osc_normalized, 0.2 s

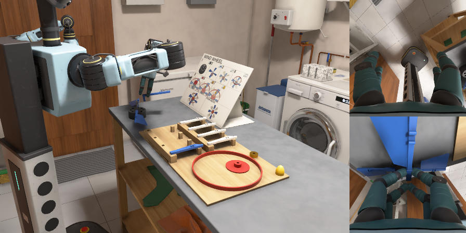R 441 -63 129, -20 16 -97, -68 -73 2, 5, tips 19 -8 130, 19 13 131, -19 5 130, -19 -4 130. L 349 403 216, 0 0 -100, 57 -82 0, 112, tips 19 66 131, 19 -66 131, -19 -66 131, -19 66 131. Base. Camera -475 -1073 553, 69 62 -37, 67 -75 0

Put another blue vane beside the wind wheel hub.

[0.013, 0.019, -0.109, 0.000, 0.000, 0.000, 1.00, 0.000, 0.000, 0.000, 0.000, 0.000, 0.000, 0.000, 0.000, 0.000, 0.000, 0.000, 0.000, 0.000, 0.000, 0.000, 0.000, 0.000, 0.000, -1.00, 0.000, 0.000, 0.000, 0.000, 0.000, 0.000, 0.000, 0.000, 0.000, 0.000, 0.000, 0.000, 0.000, 0.000, 0.000]
